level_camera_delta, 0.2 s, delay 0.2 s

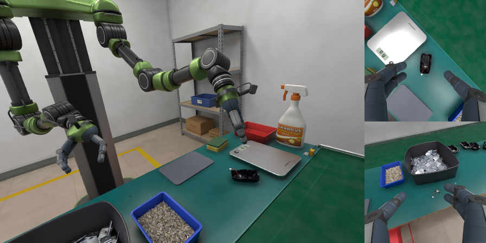R -320 249 420, 32 56 -77, -93 0 -38, 74, tips 0 -46 146, 12 45 147, -12 45 147. L 165 216 468, 33 94 -6, -20 0 -98, 74, tips 0 46 145, 12 -45 146, -12 -45 146. Camera 390, -3 33 94, 100 9 0

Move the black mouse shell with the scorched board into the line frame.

R500547501500500500501t500500500i500500499m500500499 L500547501500500500501t500500500i500500500m500500500
